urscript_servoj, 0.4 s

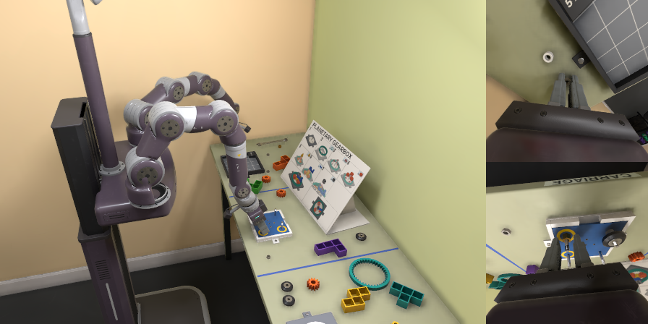R joints -6 31 53 92 1 -18 -1, 445 -148 40, 38 4 -92, -11 99 0, 26. L joints 37 71 14 56 0 40 92, 467 497 16, -1 0 -100, -78 -63 1, 12. Torso joints 774. Base. Camera 122 -1259 1040, 19 83 -52, 97 -23 -2
servoj([-0.1063, 0.5491, 0.9185, 1.6005, 0.0120, -0.3225, -0.0127]) # right
rq_move(183) # right
servoj([0.6481, 1.2397, 0.2433, 0.9697, -0.0014, 0.6945, 1.6036]) # left
rq_move(223) # left
set_torso([0.774])
set_base([0.000, 0.000, 0.0000])

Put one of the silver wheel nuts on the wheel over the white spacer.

servoj([-0.0984, 0.3910, 0.8792, 1.7158, 0.0206, -0.2388, -0.0208]) # right
servoj([0.6474, 1.0871, 0.2519, 1.0684, -0.0013, 0.7408, 1.6042]) # left
rq_move(255) # left
